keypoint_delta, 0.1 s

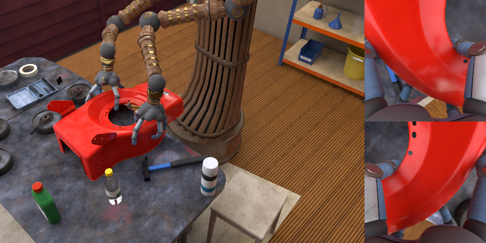R -405 1262 1412, -9 93 -36, -70 20 69, 110, tips 0 -85 180, 116 9 171, 0 44 176, -102 24 173. L -166 1254 1176, -19 97 -17, -73 -2 68, 103, tips 0 85 180, 106 -19 174, 0 -38 174, -100 -17 177. Camera 2064, 0 71 71, 100 0 0

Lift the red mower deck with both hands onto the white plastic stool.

R507498494489497503510497480t500531498i444491511m500460479r571476497 L489488511512501487487496503t500470499i450519509m500531484r561517500
